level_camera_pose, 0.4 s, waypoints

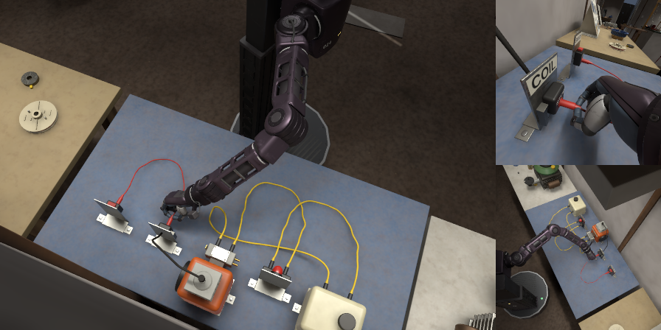R -204 1146 348, -22 88 -43, -89 0 46, 0, tips 13 31 90, 16 45 92, 5 38 53, -8 36 47, -19 35 43. Base. Camera 1197, 2 91 42, 100 -2 0
R449786337478588457411500546000t500500500i500500500m500500500r500500500l500500500 B500500500

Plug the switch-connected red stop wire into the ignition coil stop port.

R449787338479588457411500545000t503513493i503486491m500500501 B500499500
